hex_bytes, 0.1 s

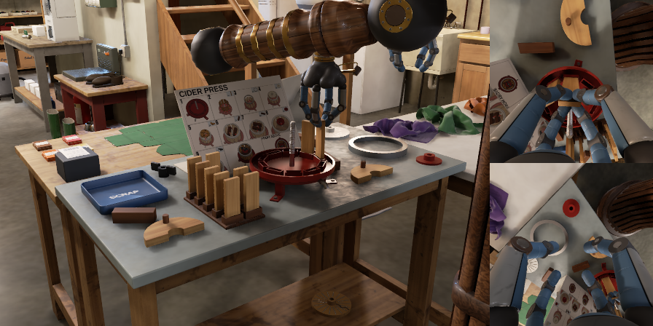R 524 278 1617, 0 100 0, -78 0 -63, 70, tips 0 -45 179, 44 0 179, 0 44 179, -44 0 179. L 223 413 1448, 0 100 0, 89 0 -45, 12, tips 0 15 177, 13 3 176, -3 -16 176, -16 -4 177. Camera 605, 0 35 94, 100 1 0

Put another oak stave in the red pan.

800800800800800800A458008008008008008008008008008008008007FD7FF807800800800FFF800800800800800800800800800800800800
